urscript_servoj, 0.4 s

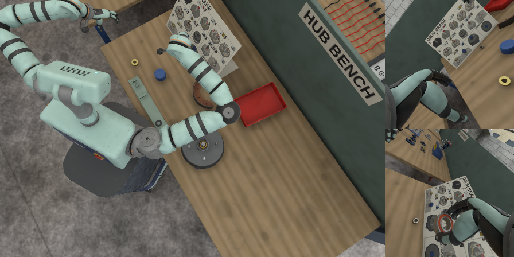R joints 96 67 -58 116 105 -94 81, 513 -125 252, 1 -1 -100, 94 34 0, 41, tips 14 12 104, 20 65 105, 5 65 105. L joints 88 95 -69 124 105 -60 42, 478 248 191, 0 -1 -100, -86 50 0, 71, tips 13 2 104, 20 -81 105, 5 -81 105. Torso joints 201. Base. Camera 55 -426 1235, 17 9 -98, 48 -88 0
servoj([1.6708, 1.1651, -1.0131, 2.0164, 1.8249, -1.6397, 1.4161]) # right
rq_move(126) # right
set_thumb([0.014, 0.012, 0.104]) # right
set_index([0.020, 0.065, 0.105]) # right
set_middle([0.005, 0.065, 0.105]) # right
servoj([1.5390, 1.6594, -1.2092, 2.1724, 1.8369, -1.0491, 0.7285]) # left
rq_move(32) # left
set_thumb([0.013, 0.002, 0.104]) # left
set_index([0.020, -0.081, 0.105]) # left
set_middle([0.005, -0.081, 0.105]) # left
set_torso([0.201])
set_base([0.000, 0.000, 0.0000])

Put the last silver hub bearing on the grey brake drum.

servoj([1.5975, 1.1561, -1.0314, 2.0587, 1.7243, -1.5893, 1.4329]) # right
rq_move(172) # right
set_thumb([0.014, 0.035, 0.099]) # right
set_index([0.019, 0.054, 0.103]) # right
set_middle([0.005, 0.054, 0.102]) # right
servoj([1.5387, 1.6602, -1.2093, 2.1733, 1.8365, -1.0484, 0.7284]) # left
rq_move(31) # left
set_thumb([0.014, 0.002, 0.104]) # left
set_index([0.021, -0.081, 0.105]) # left
set_middle([0.005, -0.082, 0.105]) # left
